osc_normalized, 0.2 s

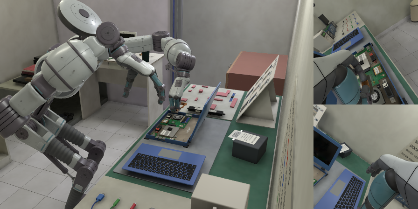R 560 -536 311, 1 0 -100, 97 -25 1, 119, tips 21 -14 152, 30 130 154, 6 130 155. L 669 -141 70, 3 7 -100, 23 97 8, 5, tips 24 -39 134, 27 -73 136, 9 -56 79. Base. Camera 718 -1581 754, -9 91 -41, 100 10 -1

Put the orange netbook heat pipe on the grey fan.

[0.000, 0.000, 0.000, 0.000, 0.000, 0.000, -1.00, 0.000, 0.000, 0.000, 0.000, 0.000, 0.000, 0.000, 0.000, 0.000, -0.060, -0.180, -0.068, 0.001, -0.004, -0.014, 1.00, 0.000, 0.000, 0.000, 0.000, 0.000, 0.000, 0.000, 0.000, 0.000, 0.000, 0.000, 0.000]
